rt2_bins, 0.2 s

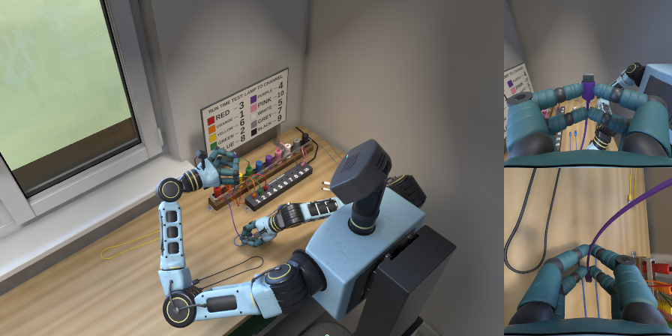R 430 81 55, 53 46 -71, 82 -6 58, 0, tips 18 -4 132, 19 7 132, -19 8 131, -19 -8 131. L 421 105 462, -15 -99 0, -99 15 1, 10, tips 19 13 108, 19 -13 108, -19 -7 108, -19 7 109. Base. Camera -286 624 1294, 56 -44 -70, -64 -77 -2

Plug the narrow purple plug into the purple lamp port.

0 135 125 157 130 128 125 255 128 129 128 128 128 128 128 127 128 128 129 128 153 120 124 129 127 154 255 128 128 128 128 128 128 128 128 128 128 128 128 128 128 128
